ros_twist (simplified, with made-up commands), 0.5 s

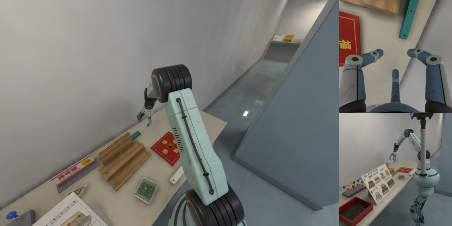R 573 -201 175, 27 10 -96, 94 -26 24, 62, tips 0 -39 147, 34 19 147, -34 19 147. Base. Camera 26 146 760, 52 -58 -63, -75 -67 0

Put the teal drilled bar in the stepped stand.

twist: {linear: {x: 0.150, y: 0.125, z: -0.104}, angular: {x: -0.27, y: 0.35, z: 0.50}}
gripper: {position: 0.062}
thumb: {thumb_x: 0.000, thumb_y: 0.000, thumb_z: 0.000}
index: {index_x: 0.000, index_y: 0.000, index_z: 0.000}
middle: {middle_x: 0.000, middle_y: 0.000, middle_z: 0.000}
cmd_vel: {linear: {x: 0.000, y: 0.000}, angular: {z: 0.000}}
